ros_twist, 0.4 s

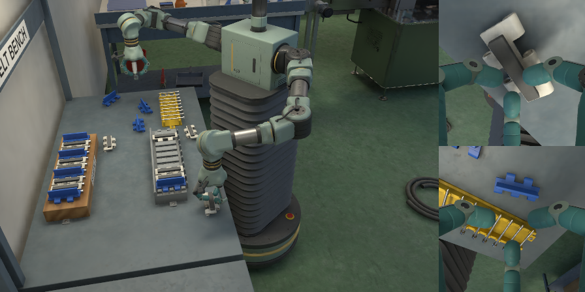R 363 -422 188, 0 0 -100, -59 -81 0, 36, tips 0 -26 133, 22 13 132, -22 13 133. L 582 272 26, 0 0 -100, 78 -63 0, 22, tips 0 21 131, 16 -9 129, -16 -9 129. Base. Camera 1266 962 942, -59 -56 -58, -69 73 -1

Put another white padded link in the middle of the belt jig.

right_twist: {linear: {x: 0.000, y: 0.000, z: 0.000}, angular: {x: 0.00, y: 0.00, z: 0.00}}
right_gripper: {position: 0.036}
right_thumb: {thumb_x: 0.000, thumb_y: 0.000, thumb_z: 0.000}
right_index: {index_x: 0.000, index_y: 0.000, index_z: 0.000}
right_middle: {middle_x: 0.000, middle_y: 0.000, middle_z: 0.000}
left_twist: {linear: {x: -0.001, y: 0.000, z: -0.013}, angular: {x: 0.00, y: 0.00, z: 0.00}}
left_gripper: {position: 0.033}
left_thumb: {thumb_x: 0.000, thumb_y: 0.004, thumb_z: 0.003}
left_index: {index_x: 0.009, index_y: -0.004, index_z: 0.003}
left_middle: {middle_x: -0.009, middle_y: -0.004, middle_z: 0.003}
cmd_vel: {linear: {x: 0.000, y: 0.000}, angular: {z: 0.000}}
